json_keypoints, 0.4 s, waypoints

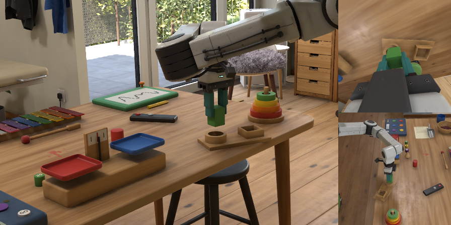R 757 -84 98, 0 0 -100, -21 -98 0, 37. Camera -252 1137 549, 67 -69 -27, -72 -69 -4
{"arm": {"points": [756.7, -84.0, 217.5, 763.1, -55.7, 97.6, 751.2, -111.4, 97.4]}}

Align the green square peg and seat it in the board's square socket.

{"arm": {"points": [708.8, -158.9, 214.2, 718.0, -136.8, 94.2, 699.0, -180.2, 94.2]}}
